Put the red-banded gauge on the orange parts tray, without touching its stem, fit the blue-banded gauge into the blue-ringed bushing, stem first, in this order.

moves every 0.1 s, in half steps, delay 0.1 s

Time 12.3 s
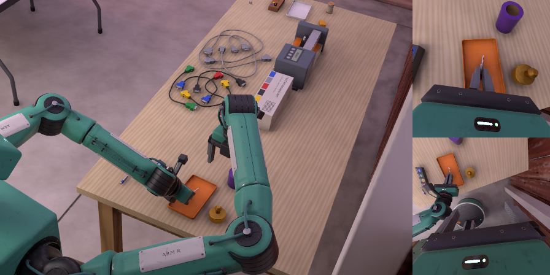C543 R539772512500600499584499446110e542730421 L516845554544577546572500431007e409768555

hold
hold
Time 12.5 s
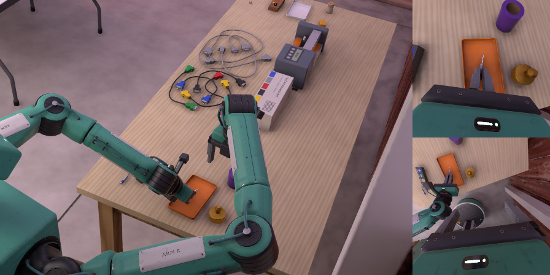C543 R539772512500600499584499446110e542730421 L516845554543578545572500431007e409768555

hold
L496500501
L496504501
L498508498
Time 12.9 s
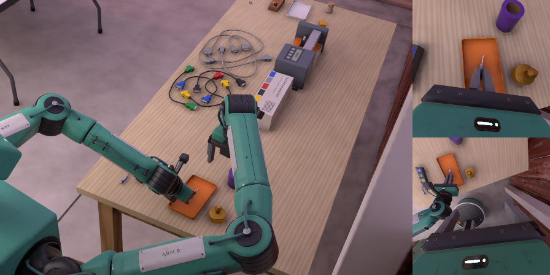C543 R539772512500600499584499446110e542730421 L516845554543578545572500431007e409768555

L498508498
L498508498
